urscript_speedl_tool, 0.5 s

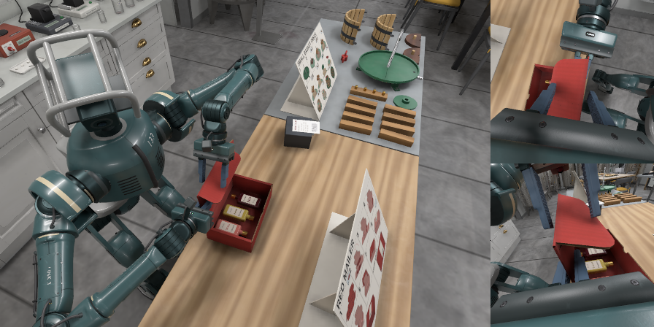R -110 771 524, 37 34 86, 93 -10 -36, 9. L -94 707 549, -8 87 -48, -92 12 36, 60. Base. Camera 1706, 0 75 66, 100 0 0

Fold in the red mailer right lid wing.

speedl(in_tool([0.000, 0.000, 0.000, 0.00, 0.00, 0.00]), a=5) # right
rq_move(255) # right
speedl(in_tool([-0.060, 0.015, -0.145, -0.01, 0.26, 0.00]), a=5) # left
rq_move(125) # left
set_base([0.000, 0.000, 0.000])
